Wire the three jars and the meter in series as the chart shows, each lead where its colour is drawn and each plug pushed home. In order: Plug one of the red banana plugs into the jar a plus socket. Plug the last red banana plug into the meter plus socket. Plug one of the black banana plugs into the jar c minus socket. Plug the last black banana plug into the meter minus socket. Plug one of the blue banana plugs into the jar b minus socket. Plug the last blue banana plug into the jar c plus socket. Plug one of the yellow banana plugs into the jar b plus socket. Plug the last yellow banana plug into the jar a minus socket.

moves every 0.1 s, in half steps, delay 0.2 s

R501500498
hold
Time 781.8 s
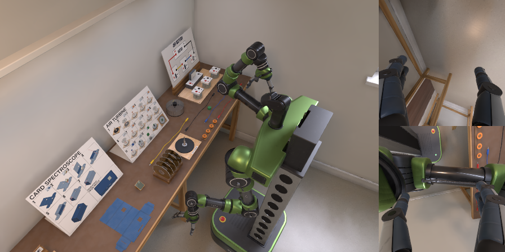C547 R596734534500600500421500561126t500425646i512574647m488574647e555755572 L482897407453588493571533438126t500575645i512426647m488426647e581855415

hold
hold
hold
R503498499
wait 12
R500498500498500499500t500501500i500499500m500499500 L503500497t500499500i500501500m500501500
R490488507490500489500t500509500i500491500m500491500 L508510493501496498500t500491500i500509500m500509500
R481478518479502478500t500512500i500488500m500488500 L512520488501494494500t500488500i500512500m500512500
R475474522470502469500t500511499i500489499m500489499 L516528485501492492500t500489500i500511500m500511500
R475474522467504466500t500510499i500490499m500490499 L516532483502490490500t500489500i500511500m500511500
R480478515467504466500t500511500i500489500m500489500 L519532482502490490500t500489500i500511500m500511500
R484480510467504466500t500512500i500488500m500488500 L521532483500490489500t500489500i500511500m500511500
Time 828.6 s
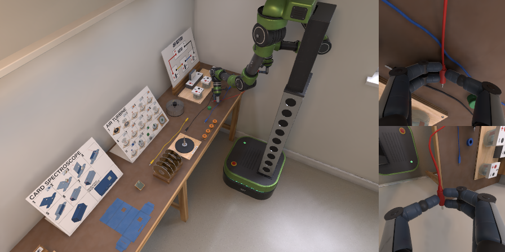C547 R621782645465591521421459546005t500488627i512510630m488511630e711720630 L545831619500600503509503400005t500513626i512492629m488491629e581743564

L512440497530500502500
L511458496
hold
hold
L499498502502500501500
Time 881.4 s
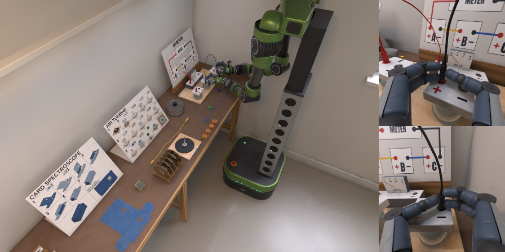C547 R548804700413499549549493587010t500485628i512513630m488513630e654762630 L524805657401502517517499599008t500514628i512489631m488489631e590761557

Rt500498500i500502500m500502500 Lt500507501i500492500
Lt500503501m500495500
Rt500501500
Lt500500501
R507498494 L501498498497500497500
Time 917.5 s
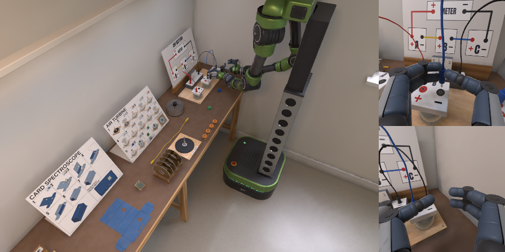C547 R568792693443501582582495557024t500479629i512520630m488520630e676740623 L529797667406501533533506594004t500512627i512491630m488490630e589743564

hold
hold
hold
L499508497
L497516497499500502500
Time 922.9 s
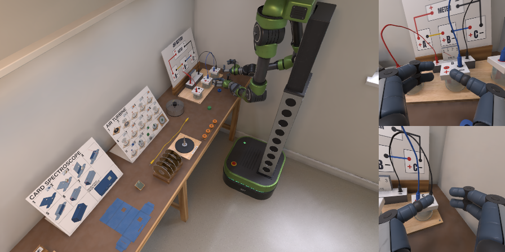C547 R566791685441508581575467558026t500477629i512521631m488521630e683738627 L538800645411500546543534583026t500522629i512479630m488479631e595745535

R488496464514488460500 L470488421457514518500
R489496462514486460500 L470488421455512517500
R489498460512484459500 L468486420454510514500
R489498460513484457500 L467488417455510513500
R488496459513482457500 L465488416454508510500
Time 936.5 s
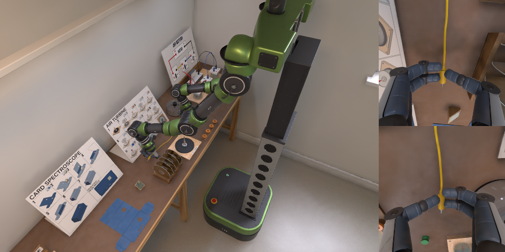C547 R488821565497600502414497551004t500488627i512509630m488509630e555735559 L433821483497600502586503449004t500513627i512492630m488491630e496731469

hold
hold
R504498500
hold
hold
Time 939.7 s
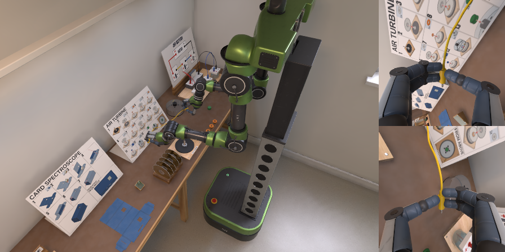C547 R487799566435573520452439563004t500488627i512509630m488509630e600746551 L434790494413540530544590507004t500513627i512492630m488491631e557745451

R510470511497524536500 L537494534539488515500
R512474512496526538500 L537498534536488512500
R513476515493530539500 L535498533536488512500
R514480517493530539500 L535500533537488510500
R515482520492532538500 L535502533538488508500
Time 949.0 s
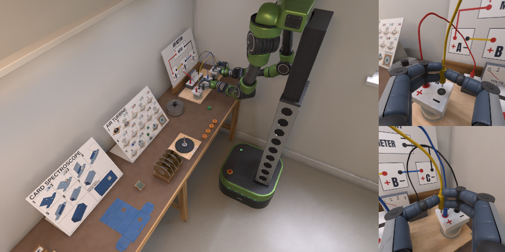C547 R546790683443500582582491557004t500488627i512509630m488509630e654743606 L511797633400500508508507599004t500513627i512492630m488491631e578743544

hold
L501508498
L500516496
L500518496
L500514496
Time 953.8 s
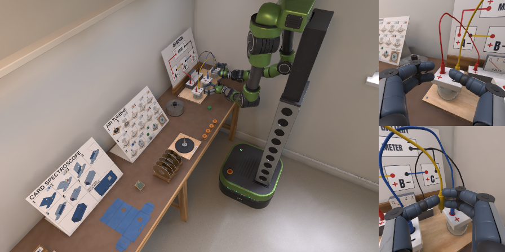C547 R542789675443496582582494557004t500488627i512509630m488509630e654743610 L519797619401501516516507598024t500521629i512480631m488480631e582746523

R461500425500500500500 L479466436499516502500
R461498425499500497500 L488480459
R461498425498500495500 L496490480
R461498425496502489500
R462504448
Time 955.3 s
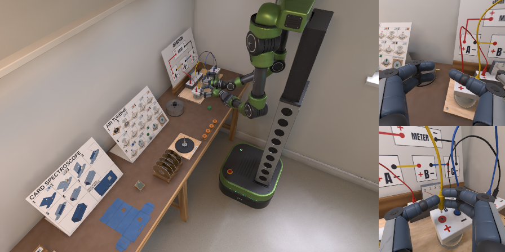C547 R525797658443500582582491556004t500488627i512509630m488509630e641745618 L514791608403500526526507596024t500521629i512480631m488480631e587744507

hold
R502510501497500501500
R504520502
R504524502
R504520502498500499500
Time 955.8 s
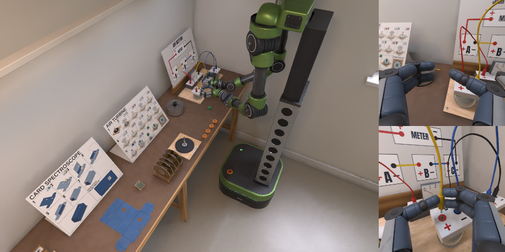C547 R525799659443500582582492556004t500488627i512509630m488509630e641746618 L514791608403500526526507596024t500521629i512480631m488480631e587744507

R503514499
R503510499
R503510499
R503510499
R503508499
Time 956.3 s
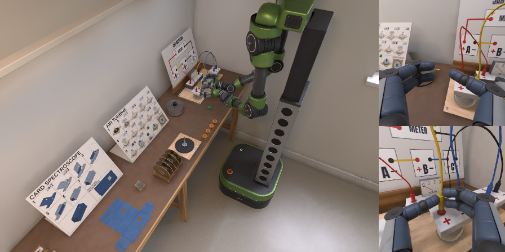C547 R525802659443501582582492557004t500488627i512509630m488509631e639746618 L514791608403500526526507596024t500521629i512480631m488480631e587744507

hold
hold
hold
hold
R501504498
R503510499
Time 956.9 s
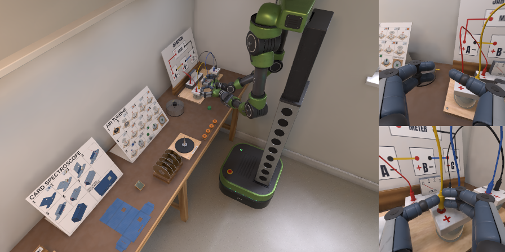C547 R525803659443501582582492557004t500488627i512509630m488509631e638746618 L514791608403500526526507596024t500521629i512480631m488480631e587744507

R501514498
R503516499
R503518499
R503520499
R502516501
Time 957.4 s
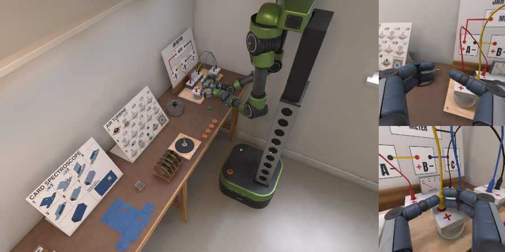C547 R525804659443501582582492557004t500488627i512509630m488510631e636746618 L515791607403500526526507596024t500521629i512480631m488480631e587744507

hold
R504510500
R504504500
R504500500
R503496499
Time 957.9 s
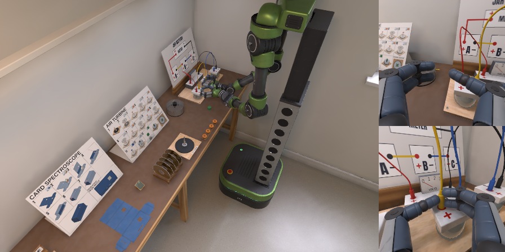C547 R525805659443501582582492557004t500488627i512509630m488510631e635746618 L515791607403500526526507596024t500521629i512480631m488480631e587744507

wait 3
R503498499t500508496
Rt500504498i500497498m500496497
Rt500497501i500505500m500504499
Rt500492502i500510500m500509500
Rt500491502i500511500m500510500
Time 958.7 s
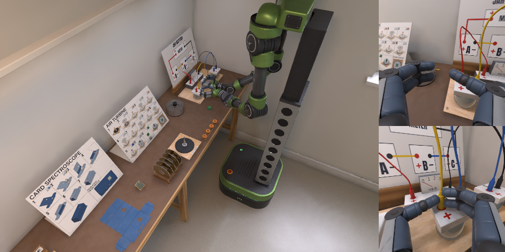C547 R525804659443501582582492557005t500488628i512509630m488510631e636746618 L514791608403500526526507596024t500521629i512480631m488480631e587744507

Rt500493501i500507500
Rm500503500
Rt500499500
R503498497
R515498481t500501500
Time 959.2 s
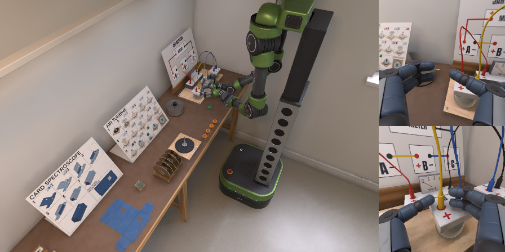C547 R525804659443501582582492557024t500478629i512520630m488520631e636746618 L514791608403500526526507596024t500521629i512480631m488480631e587744507

R528498462
R537498447
R543496443
R548494447
R549492454
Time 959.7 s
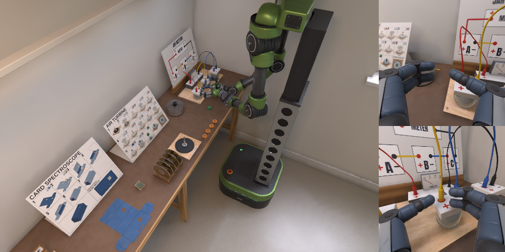C547 R531804650443501582582492557024t500479629i512520630m488520631e641745619 L514791608403500526526507596024t500521629i512480631m488480631e587744507

R535492470
hold
R509498495
hold
hold
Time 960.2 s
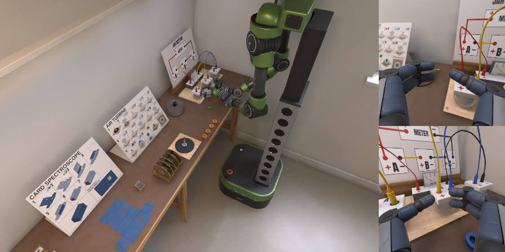C547 R537803646443501582582492557024t500479629i512520630m488520631e647745620 L515791608403500526526507596024t500521629i512480631m488480631e587744507

hold
B496500500
B484500500
B468500500
L511494494502500501500 B456500500
B453501500
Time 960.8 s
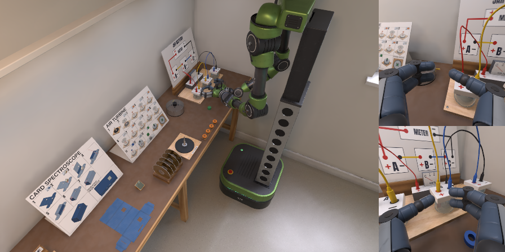C547 R539804644443502582582492557024t500479629i512520630m488520631e654745617 L517792606403501526526507596024t500521629i512480631m488480631e593744503

L509496495 B458501500
B470500500
hold
hold
R485508509
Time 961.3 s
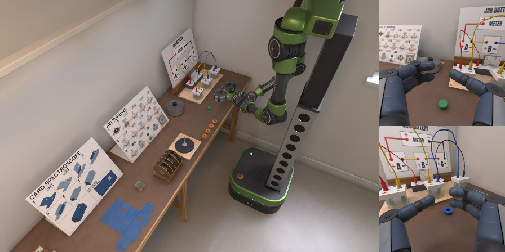C547 R561802632443500582582493557024t500479629i512520630m488520631e669745608 L539790594403499526526507596024t500521629i512480631m488480631e609744494

hold
hold
hold
hold
hold
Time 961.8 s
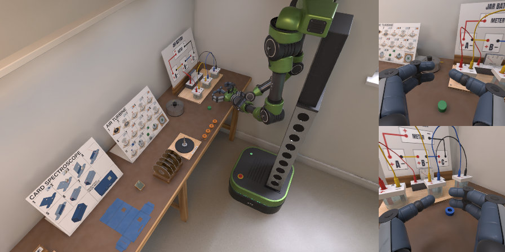C547 R558803634443501582582492557024t500479629i512520630m488520631e669745608 L535792596403501526526507596024t500521629i512480631m488480631e609744494

hold
hold
hold
L503498499
hold
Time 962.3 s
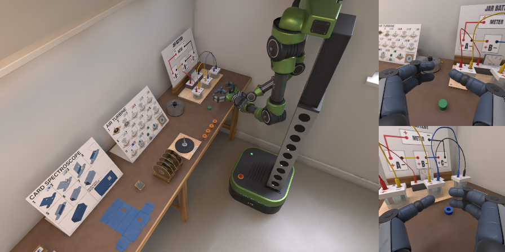C547 R558803634443501582582492557024t500479629i512520630m488520631e669745608 L536792596403501526526507596024t500521629i512480631m488480631e609744495

hold
hold
hold
hold
hold
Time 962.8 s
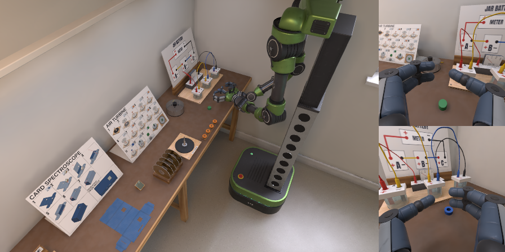C547 R558803633443501582582492557024t500479629i512520630m488520631e669745608 L536791595403500526526507596024t500521629i512480631m488480631e609744495

hold
hold
hold
hold
hold
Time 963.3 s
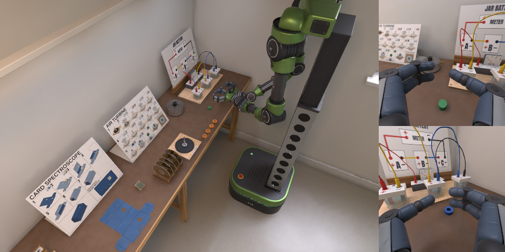C547 R558803633443501582582492557024t500479629i512520630m488520631e669745608 L536791595403500526526507596024t500521629i512480631m488480631e609744495

hold
hold
hold
hold
hold
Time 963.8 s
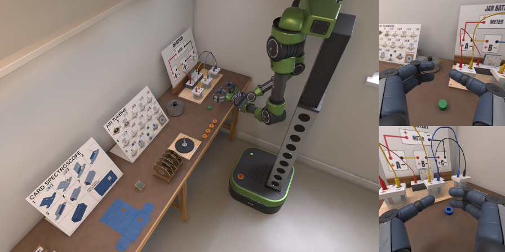C547 R558803633443501582582492557024t500479629i512520630m488520631e669745608 L536792595403500526526507596024t500521629i512480631m488480631e609744495

done
